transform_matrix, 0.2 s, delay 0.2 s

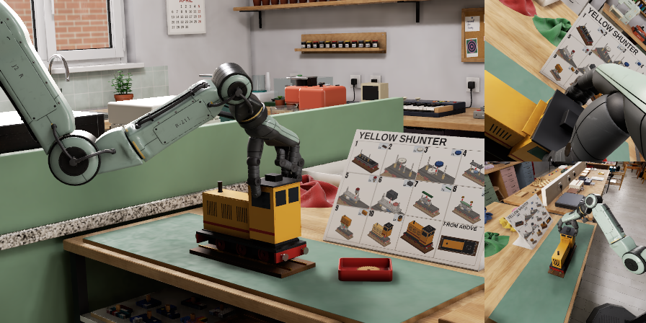R 545 -359 195, 1 -1 -100, 99 -16 1, 79, tips 20 7 149, 31 105 150, 8 105 150, -13 52 67. Camera -829 -1331 532, 78 60 -17, 60 -80 -4
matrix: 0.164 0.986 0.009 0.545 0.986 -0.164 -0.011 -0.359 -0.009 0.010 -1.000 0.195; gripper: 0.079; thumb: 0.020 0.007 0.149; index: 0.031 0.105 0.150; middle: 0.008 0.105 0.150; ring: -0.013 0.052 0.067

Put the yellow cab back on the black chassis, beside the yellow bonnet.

matrix: 0.173 0.985 0.008 0.545 0.985 -0.173 -0.010 -0.359 -0.009 0.010 -1.000 0.184; gripper: 0.064; thumb: 0.021 0.025 0.149; index: 0.030 0.094 0.150; middle: 0.008 0.095 0.149
